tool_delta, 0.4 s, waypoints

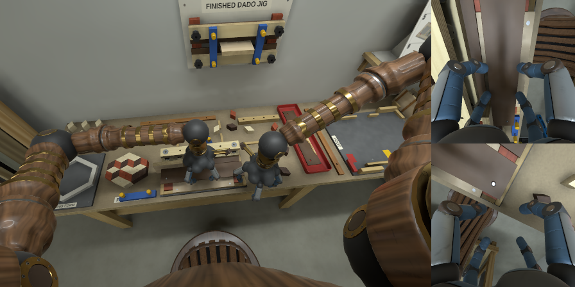R 167 720 283, 0 100 -1, 98 0 -18, 101, tips 0 -60 179, 60 0 179, 0 60 179, -60 1 179. L -61 729 340, 0 100 0, 78 0 -63, 86, tips 0 53 178, 54 -2 178, 3 -53 179, -54 3 179. Base. Camera 783, 0 83 55, 100 0 0

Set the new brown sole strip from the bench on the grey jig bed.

R500500500500500500501t500500500i500500500m500501500r500500500 L499500517500500500485t500495499i493502498m498508499r508497498 B500500500
